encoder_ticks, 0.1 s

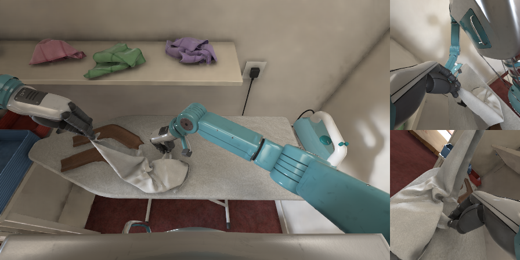R joints 45 2 -66 73 53 -57 -23, 414 111 940, 0 0 -100, 20 98 0, 0, tips 15 38 123, 21 48 125, 5 40 121. L joints 46 80 -45 116 132 -67 -70, 328 254 1171, -1 -29 -96, 3 96 -29, 0, tips 15 -54 122, 21 -61 125, 5 -39 121. Torso joints 460. Base. Head 0 54. Camera 100 0 1506, 58 0 -81, 0 -100 0
2566,2071,1299,2876,2651,1399,1791,0,15,38,123,21,48,125,5,40,121,2568,2963,1531,3365,3553,1289,1257,0,15,-54,122,21,-61,125,5,-39,121,460,0,0,2048,2047,2667

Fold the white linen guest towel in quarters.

2564,2089,1305,2904,2651,1393,1802,0,19,65,110,18,27,113,5,38,119,2571,2963,1532,3368,3550,1295,1269,0,19,-77,110,20,-40,117,5,-37,119,460,0,0,2048,2048,2667
